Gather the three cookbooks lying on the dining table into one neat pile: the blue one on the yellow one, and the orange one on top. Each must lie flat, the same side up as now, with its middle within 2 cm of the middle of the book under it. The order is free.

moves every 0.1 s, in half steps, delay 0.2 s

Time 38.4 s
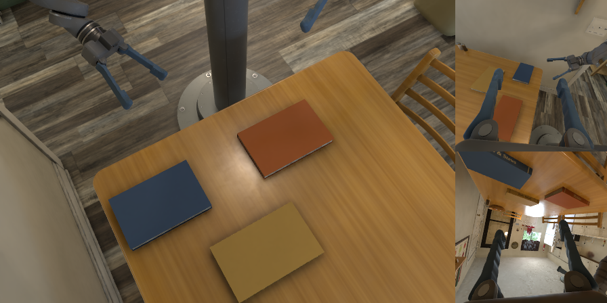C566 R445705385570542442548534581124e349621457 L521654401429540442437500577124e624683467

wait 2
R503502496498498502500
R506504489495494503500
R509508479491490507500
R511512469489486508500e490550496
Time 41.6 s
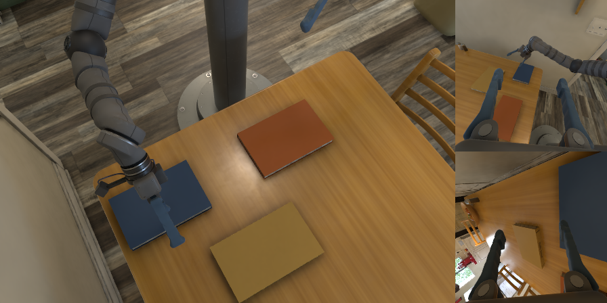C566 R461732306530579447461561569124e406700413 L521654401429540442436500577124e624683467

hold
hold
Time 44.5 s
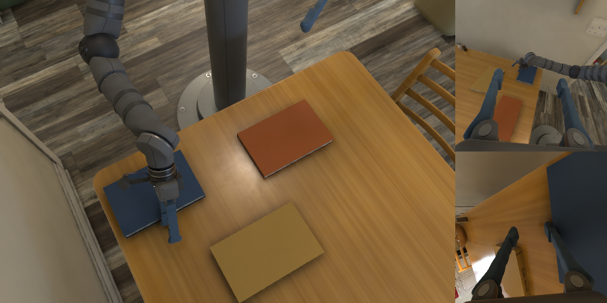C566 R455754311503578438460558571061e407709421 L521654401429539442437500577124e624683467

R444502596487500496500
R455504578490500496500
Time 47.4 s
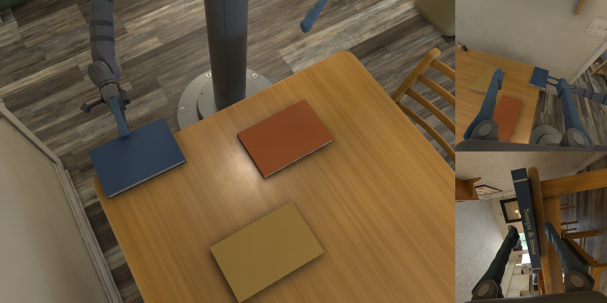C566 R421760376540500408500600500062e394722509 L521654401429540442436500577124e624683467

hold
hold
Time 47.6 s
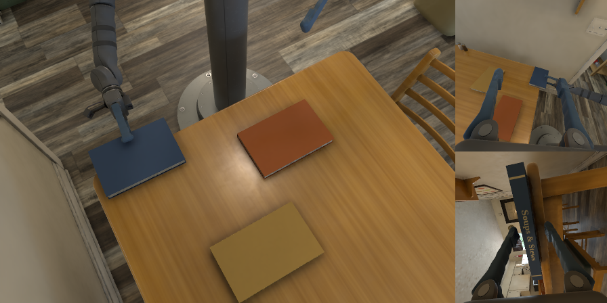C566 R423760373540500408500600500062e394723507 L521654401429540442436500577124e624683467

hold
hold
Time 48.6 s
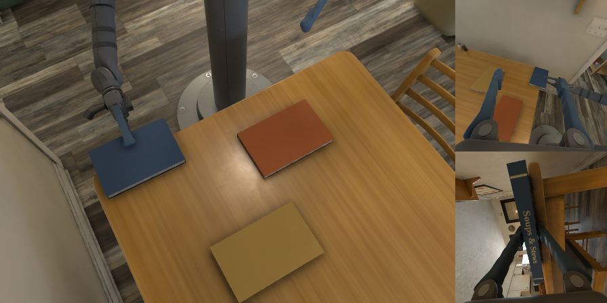C566 R423759372540500408500600500024e394723507 L521654401429540442437500577124e624683467

R500496502
R499478504
R500452502
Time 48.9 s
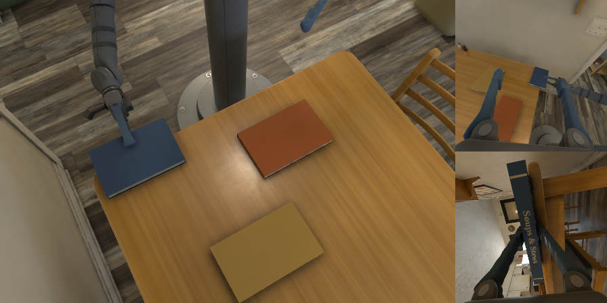C566 R423759372540500408500600500024e394723507 L521654401429540442437500577124e624683467

R504422501
R522414487
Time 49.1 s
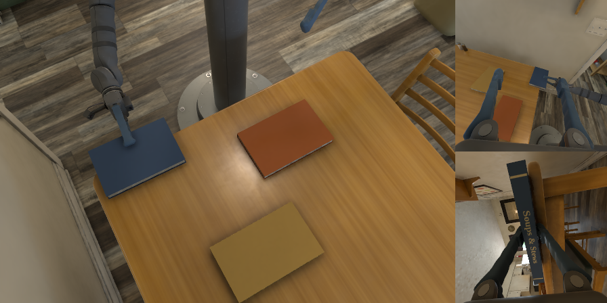C566 R423758373539501408500600501024e392721509 L521654401429540442437500577124e624683467

R550422470498498500500
R575440449
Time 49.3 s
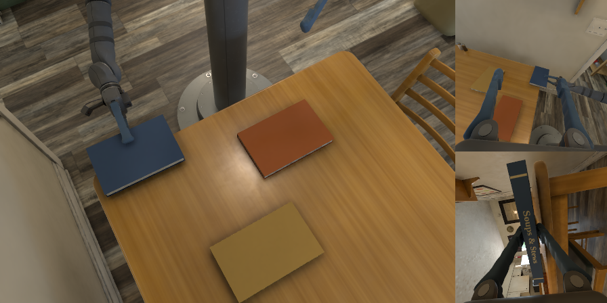C566 R423752373539502408499600502024e389719510 L521654401429540442437500577124e624683467

R594460436498496500500
R600474431500496500500
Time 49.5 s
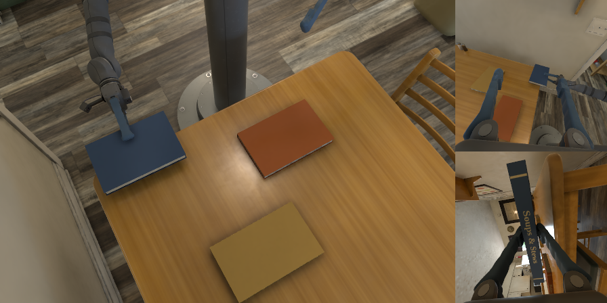C566 R428746370539503408499600502024e388719507 L521654401429540442437500577124e624683467

R605480430
R607482430500496500500
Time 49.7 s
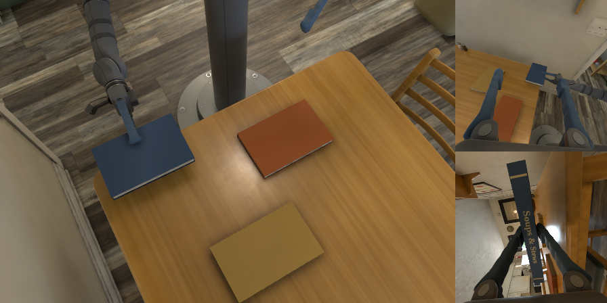C566 R433743366540503408499600503024e388720504 L521654401429540442436500577124e624683467

R607484430
R605484430500496500500
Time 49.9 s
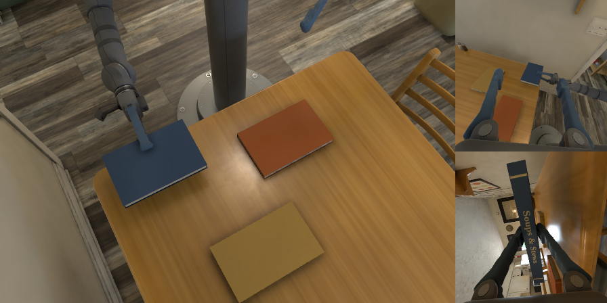C566 R444742358541504409498600503024e392725494 L521654401429540442436500577124e624683467

R602484432502498500500
R591486440
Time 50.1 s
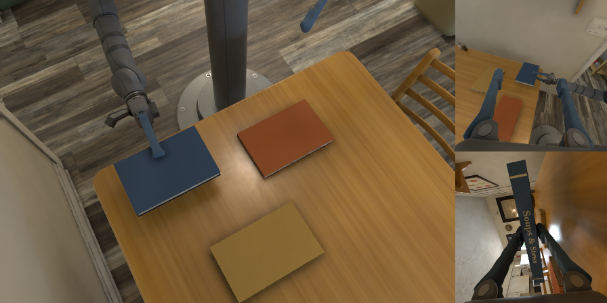C566 R453741352541504409498600504024e395727486 L521654401429540442436500577124e624683467

R575486451500498500500
R552490468
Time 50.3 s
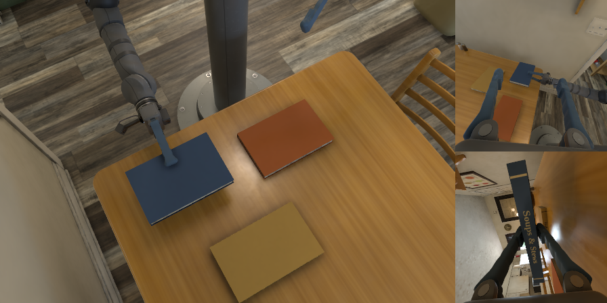C566 R459740348542505409498600505024e397728483 L521654401429540442436500577124e624683467

R527492482498498498500
hold
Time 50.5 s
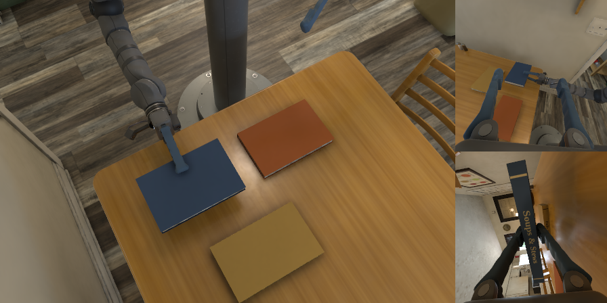C566 R467739343542507409497600506024e402730475 L521654401429540442436500577124e624683467

hold
hold
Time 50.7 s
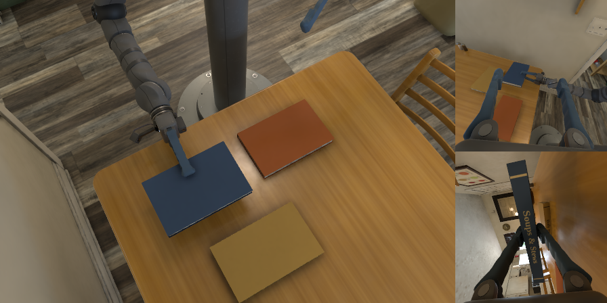C566 R470738341542507410497600506024e402730474 L521654401429540442436500577124e624683467

R518496489
R539496474
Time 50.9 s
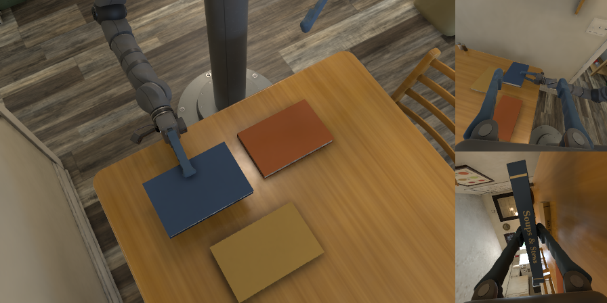C566 R470738341543507410498600506024e402730474 L521654401429540442437500577124e624683467

R566496456496500497500e555512450
R586496443e573512437
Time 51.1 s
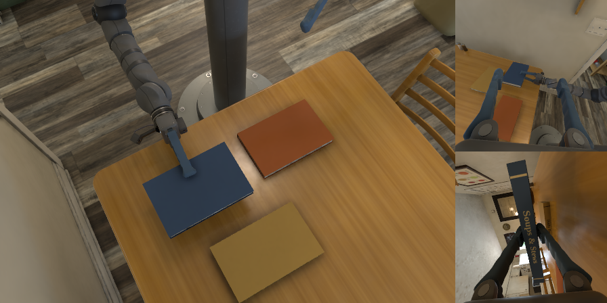C566 R470738341543506410497600506024e403730473 L521654401429540442437500577124e624683467

R600496435e589510429
R606496432e601506429
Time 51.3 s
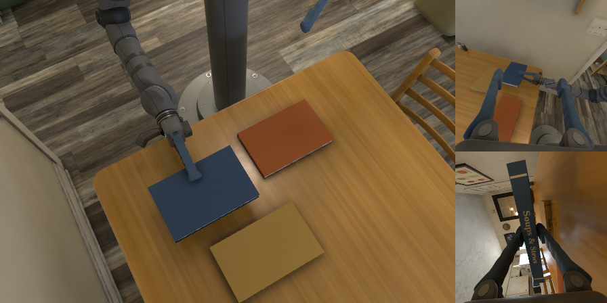C566 R475738337543506410498600506024e407731470 L521654401429540442436500577124e624683467

R606500432498498500500e607500430
R602506434500498500500e606494436
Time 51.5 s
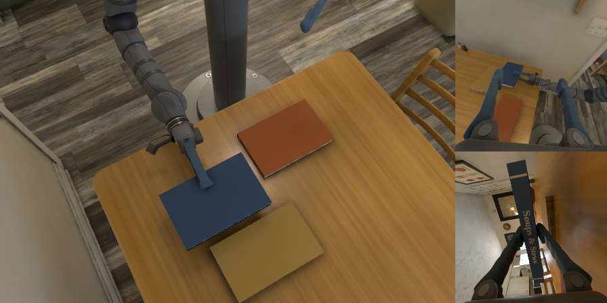C566 R485738330542505410498600505024e418733460 L521654401429540442436500577124e624683467

R591522442504498503500
R574536453506500503500
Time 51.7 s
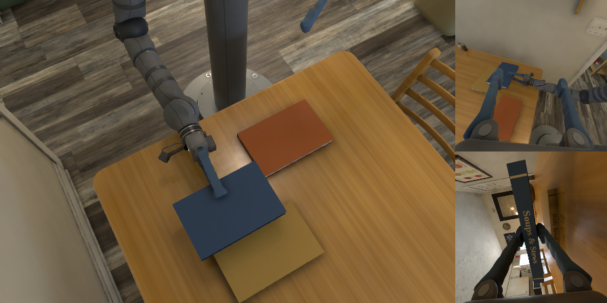C566 R494739325543505410498600505024e427732455 L521654401429540442436500577124e624683467

R552548468510500504500
R531550483512500504500
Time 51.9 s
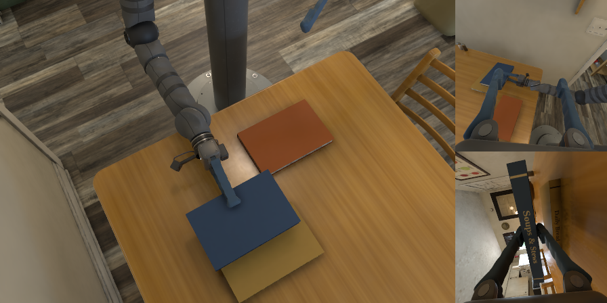C566 R501741319543507410497600506024e434731450 L521654401429540442436500577124e624683467

R513550492511500506500
R504544499509500506500
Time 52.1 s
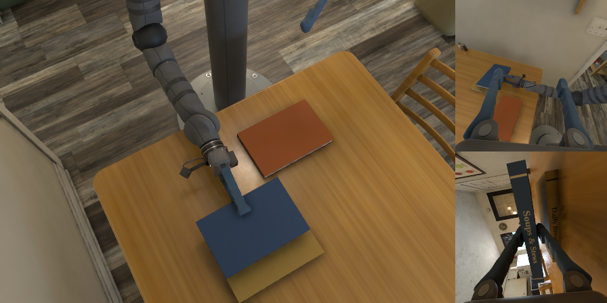C566 R506745317543510410496599509024e438730448 L521654401429540442436500577124e624683467

R500530500508500501500
R500526502
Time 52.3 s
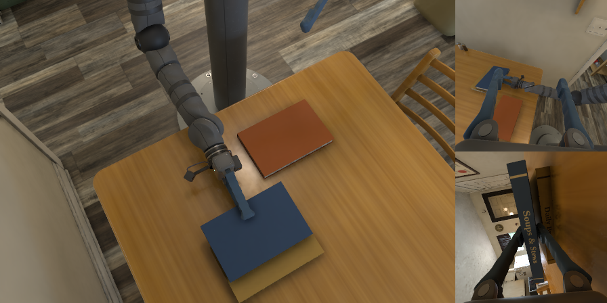C566 R507748316543513411494599512024e438730447 L521654401429540442436500577124e624683467

hold
hold
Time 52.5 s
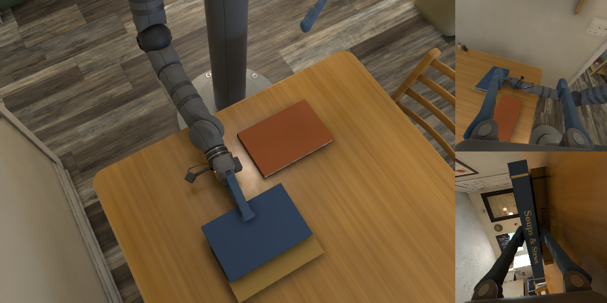C566 R507751316543514411494599512025e439730447 L521654401429540442437500577124e624683467

hold
hold
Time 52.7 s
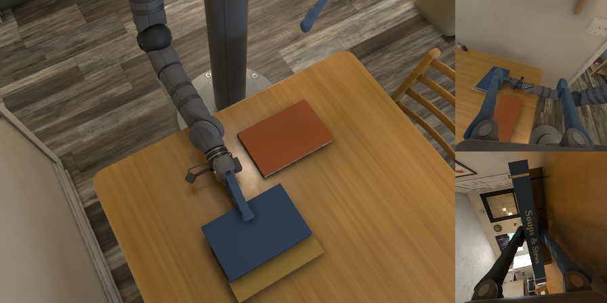C566 R507751316543514411494599513024e439730447 L521654401429540442437500577124e624683467

R502506498508500503517
hold
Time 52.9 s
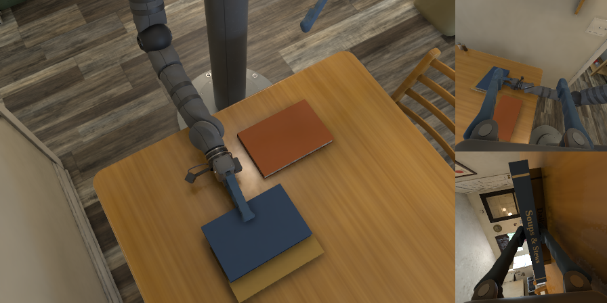C566 R507752316543514411494599513024e439730447 L521654401429540442437500577124e624683467

hold
hold
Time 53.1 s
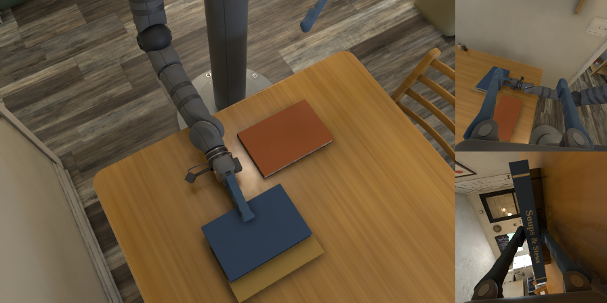C566 R507752316542515411494599514025e439730447 L521654401429540442437500577124e624683467

hold
hold
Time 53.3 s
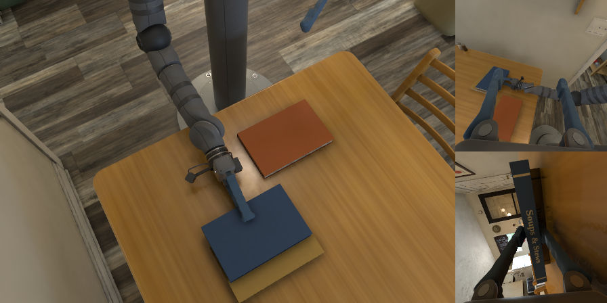C566 R507753316542516411493599515036e439730447 L521654401429540442437500577124e624683467

R492500509
R485500530
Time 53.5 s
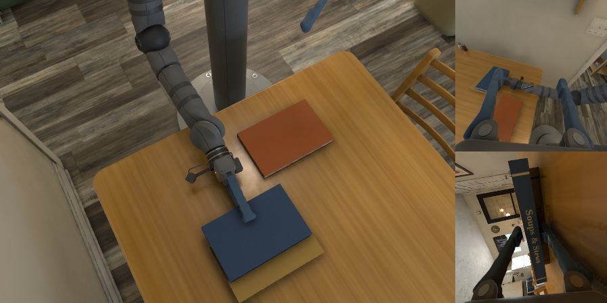C566 R507752316542517411493598516042e438730446 L521654401429540442437500577124e624683467

R471500552
R460498569
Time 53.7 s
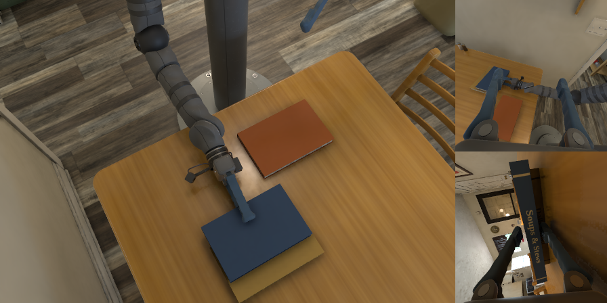C566 R506752318542518411493598516042e436730447 L521654401429540442437500577124e624683467

R462484561
R474462536e446502522
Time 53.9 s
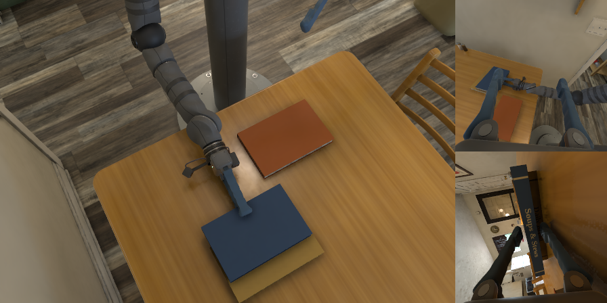C566 R503752323542518411493598516042e432732452 L521654401429540442437500577124e624683467

R491454505
R505464481
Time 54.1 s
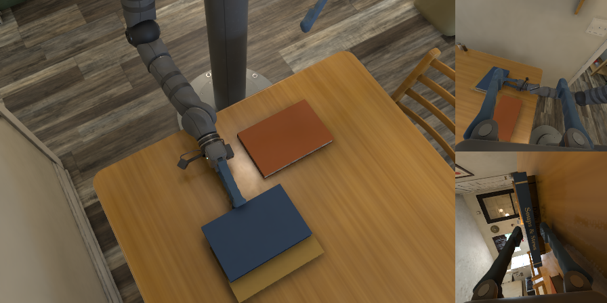C566 R500750327542518411492598516042e427733456 L521654401429540442437500577124e624683467

R515482470
R518496466
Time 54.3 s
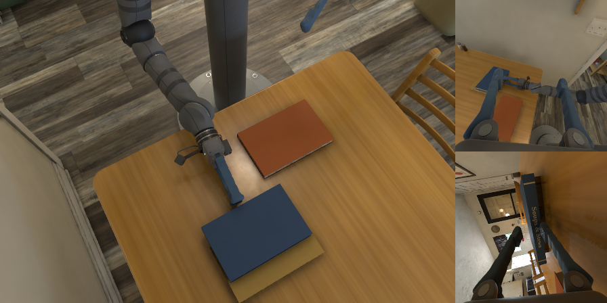C566 R500747327542518411493598516042e426732455 L521654401429540442437500577124e624683467

R520498467
R520500467
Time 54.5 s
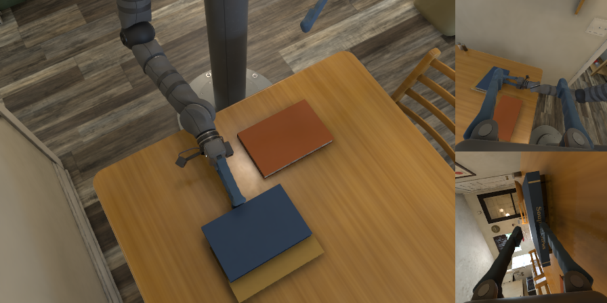C566 R501746324542518411493598516042e426731452 L521654401429540442437500577124e624683467

R520498465
R520500467
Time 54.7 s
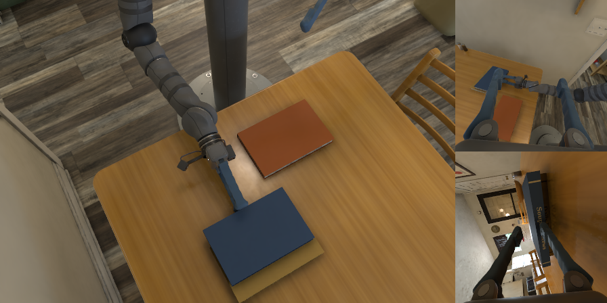C566 R503746321542518411493598516042e429730448 L521654401429540442436500577124e624683467

R520500467
R520500467
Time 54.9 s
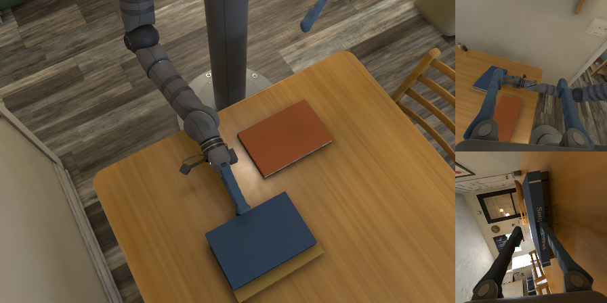C566 R504746318542518411493598516042e431730446 L521654401429540442436500577124e624683467

R515500472
hold
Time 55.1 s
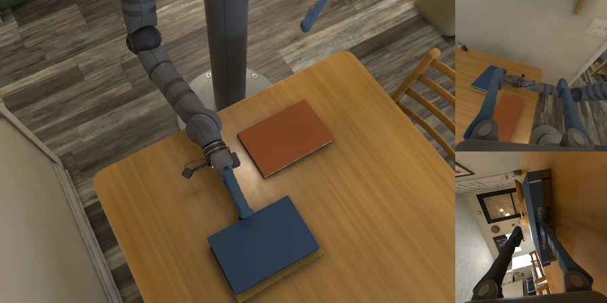C566 R506746316542518411493598516042e433729444 L521654401429540442436500577124e624683467

hold
R503500496
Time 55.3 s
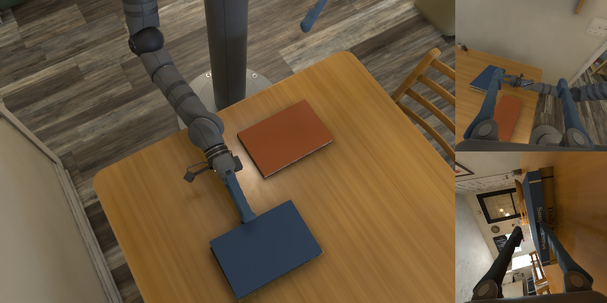C566 R507746314542518411493598516042e435728442 L521654401429540442436500577124e624683467

hold
hold
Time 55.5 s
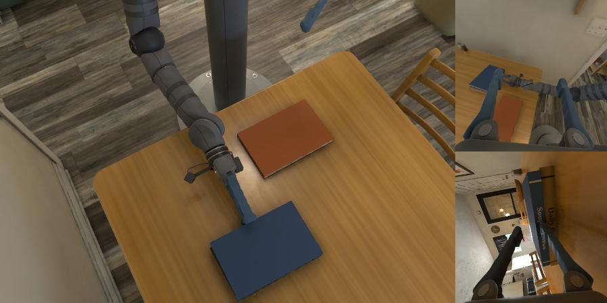C566 R507746314542518411493598516042e435728442 L521654401429540442436500577124e624683467

hold
R491490515500500500521
R487480532
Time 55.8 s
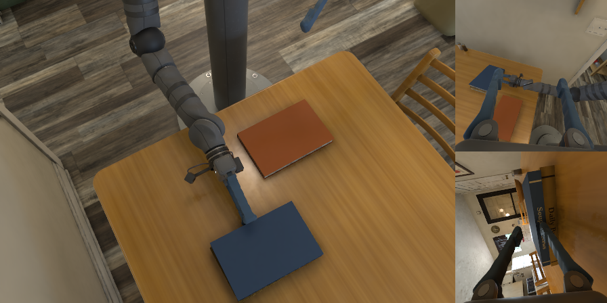C566 R507746314542518411493598516042e435728442 L521654401429540442437500577124e624683467

R494458552e461512530
R514442563e469510529
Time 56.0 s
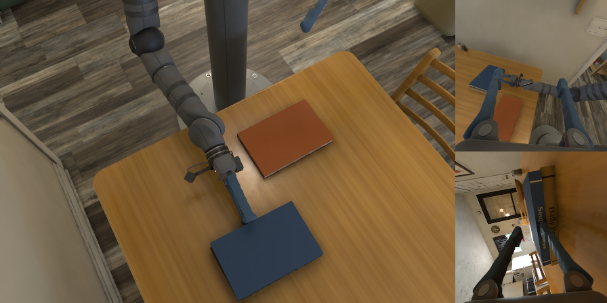C566 R507745315542518411493598516042e435728442 L521654401429540442437500577124e624683467

R546446564510496504500e484504510
R569462562521494507500e504496488
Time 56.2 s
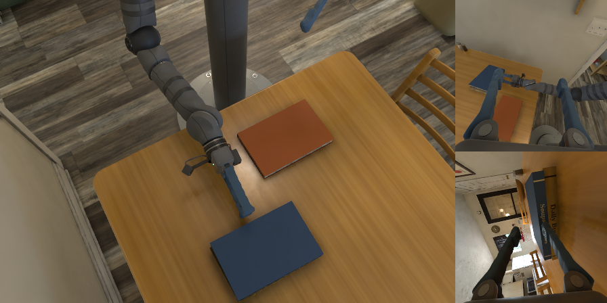C566 R507740321542518411492598516063e430730446 L521654401429540442437500577124e624683467

R584484558532492513500e521488471
R586500557538490516500
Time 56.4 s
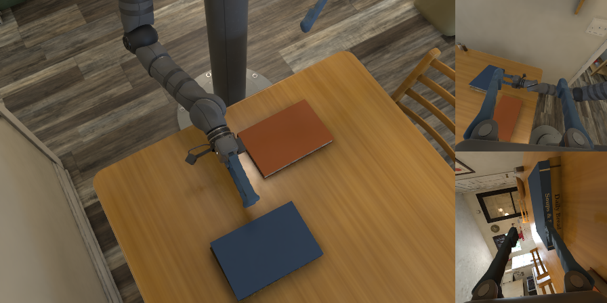C566 R512736326543523413491597521063e430730446 L521654401429540442437500577124e624683467

R582510556542488517500
R580514556542486517500
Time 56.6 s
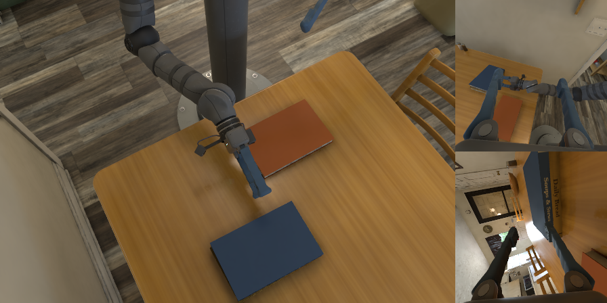C566 R517735329544531415487595528063e431729445 L521654401429540442437500577124e624683467

R580516558544486517500e566480466
R580514558544486517500e577476466
